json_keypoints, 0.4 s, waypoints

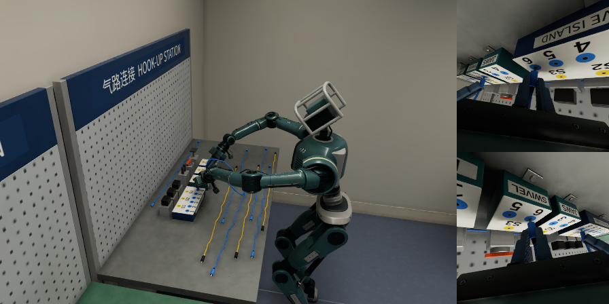R 649 -146 83, 50 48 -72, -71 71 -2, 12. L 651 63 82, 49 -49 -72, 71 70 0, 12. Base. Camera 209 1650 1101, 16 -88 -44, -98 -19 3
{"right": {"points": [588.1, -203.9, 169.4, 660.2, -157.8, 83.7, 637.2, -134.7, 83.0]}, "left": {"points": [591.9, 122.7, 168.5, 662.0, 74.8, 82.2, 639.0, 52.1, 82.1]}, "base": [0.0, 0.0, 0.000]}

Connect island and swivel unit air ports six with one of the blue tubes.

{"right": {"points": [588.2, -203.9, 159.5, 655.7, -153.3, 73.6, 641.6, -139.2, 73.1]}, "left": {"points": [591.9, 122.7, 158.5, 657.7, 70.6, 72.2, 643.3, 56.3, 72.1]}, "base": [0.5, 0.4, 0.000]}
